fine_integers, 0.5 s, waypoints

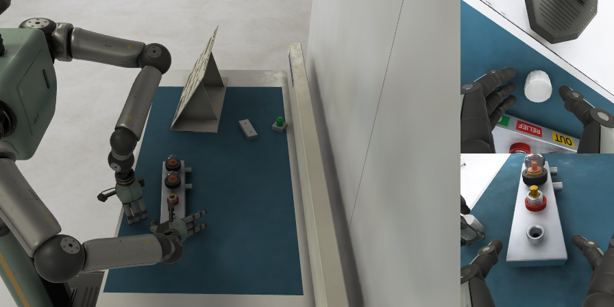R 465 -58 936, -10 86 -50, 99 12 1, 99, tips 0 -60 145, 23 102 130, 0 57 146, -23 98 134. L 328 -17 934, 0 1 -100, -49 87 1, 61, tips 0 40 145, 23 -38 147, 0 -38 147, -23 -38 147. Base. Camera 687 -1052 2095, -3 75 -66, 100 2 -1
46525,-5763,93571,-14658,-16587,-8574,9948,0,-5971,14485,2303,10228,12954,0,5747,14631,-2303,9758,13354,32797,-1705,93424,-7922,30389,212,6063,0,4018,14479,2303,-3816,14655,0,-3816,14667,-2303,-3822,14652,0,0,0

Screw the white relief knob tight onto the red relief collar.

46550,-5815,93319,-14679,-16590,-8570,8770,0,-5171,14485,2303,10259,12932,0,5147,14631,-2303,10258,12954,32761,-1674,93296,-7928,30385,186,5250,0,3518,14479,2303,-3316,14655,0,-3316,14667,-2303,-3322,14652,-19,-8,0
